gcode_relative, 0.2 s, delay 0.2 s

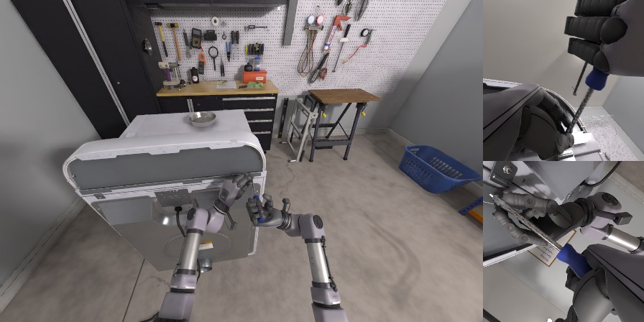R 565 -38 968, 3 33 94, -1 94 -33, 16, tips 3 11 122, 21 40 65, 5 44 68, -11 38 65, -26 34 59. L 697 -34 903, 70 -71 -4, -3 3 -100, 7, tips 16 -37 124, 22 -62 125, 5 -56 126, -11 -37 59, -27 -36 54. Base. Head 0 40. Camera 243 0 1385, 76 0 -64, 0 -100 0

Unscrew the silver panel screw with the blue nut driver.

T1 G91 G1 X-4.8 Y-16.7 Z-2.5 A12.8 B-4.4 C-2.4 S13.9
T1 M100 (middle) 0.0 -1.6 -2.3
T1 M100 (little) -0.1 -1.4 -2.1
T2 G91 G1 X0.0 Y0.0 Z0.0 A0.0 B0.0 C0.0 S2.8
T2 M100 (middle) 0.0 1.4 -1.9
